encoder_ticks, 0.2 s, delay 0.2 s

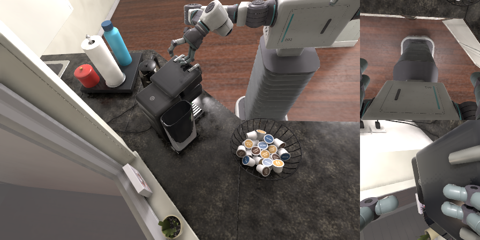R joints 105 105 -79 135 44 -98 -106, 400 -640 418, 47 -72 -52, -29 43 -85, 50, tips 0 -34 130, 12 34 132, -12 33 132. L joints 144 13 -90 68 -45 115 -24, 340 -18 580, 0 0 -100, 0 -100 0, 126, tips 0 75 145, 12 -74 147, -12 -74 147. Torso joints 316. Camera 1013 -473 955, -49 -18 -85, -11 98 -15
3239,3245,1154,3588,2554,930,843,50,0,-34,130,12,34,132,-12,33,132,3685,2192,1020,2826,1538,3361,1779,126,0,75,145,12,-74,147,-12,-74,147,316

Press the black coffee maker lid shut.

3231,3268,1126,3610,2543,950,866,50,0,-34,130,12,34,132,-12,33,132,3685,2193,1020,2827,1538,3360,1779,126,0,75,145,12,-74,147,-12,-74,147,316
